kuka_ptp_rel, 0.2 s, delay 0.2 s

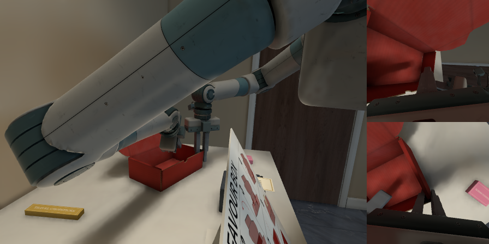R joints 57 40 -85 115 60 -86 -69, 484 -173 41, 0 0 -100, -59 -81 0, 18. L joints 51 29 -84 111 33 -38 114, 544 -98 106, 33 -73 -59, 23 -55 80, 0. Torso joints 815. Base. Camera 55 575 393, 55 -80 -23, -82 -57 2

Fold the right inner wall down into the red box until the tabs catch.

R: PTP_REL {A1 0.05, A2 -0.06, A3 0.00, A4 0.09, A5 0.01, A6 -0.13, A7 0.13}
R: GRIP(14.8)
L: PTP_REL {A1 0.14, A2 -0.41, A3 -0.11, A4 -0.37, A5 -0.11, A6 0.01, A7 0.18}
